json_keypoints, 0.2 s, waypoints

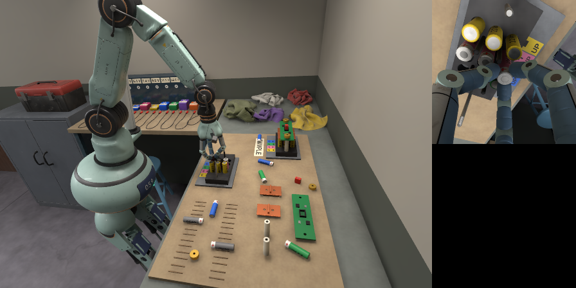R 350 50 951, 0 -1 -100, -100 10 -1, 13, tips 0 -14 146, 13 7 146, -13 8 146. Base. Camera 570 -714 1455, -22 84 -50, 97 20 -9
{"arm": {"points": [349.1, 50.8, 1070.5, 366.1, 48.6, 950.6, 333.2, 51.7, 950.5], "thumb": [0.0, -13.6, 146.1], "index": [13.5, 7.3, 146.1], "middle": [-12.7, 7.7, 146.1]}, "base": [0.0, 0.0, 0.000]}

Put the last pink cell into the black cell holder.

{"arm": {"points": [349.1, 50.8, 1070.4, 359.7, 49.2, 950.4, 339.8, 51.1, 950.3], "thumb": [0.0, -9.6, 144.1], "index": [7.5, 3.8, 143.1], "middle": [-6.7, 4.1, 143.1]}}
